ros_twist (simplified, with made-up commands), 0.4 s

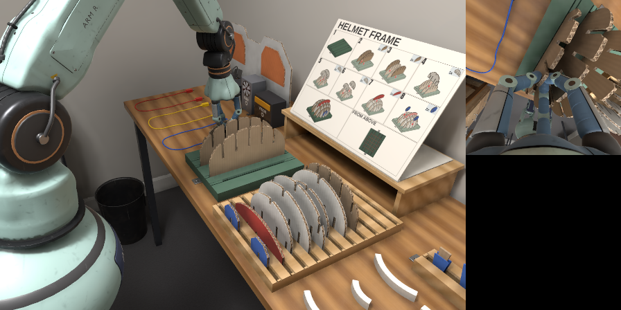R 461 265 94, 9 1 -100, 3 -100 -1, 0, tips 0 -11 146, 4 5 145, -6 4 145. Base. Camera 34 -594 587, 39 75 -53, 88 -47 -1

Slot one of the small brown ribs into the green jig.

twist: {linear: {x: 0.000, y: -0.004, z: 0.001}, angular: {x: 0.00, y: 0.00, z: 0.00}}
gripper: {position: 0.000}
thumb: {thumb_x: 0.000, thumb_y: -0.065, thumb_z: 0.042}
index: {index_x: 0.072, index_y: 0.046, index_z: 0.070}
middle: {middle_x: -0.073, middle_y: 0.044, middle_z: 0.064}
cmd_vel: {linear: {x: 0.000, y: 0.000}, angular: {z: 0.000}}
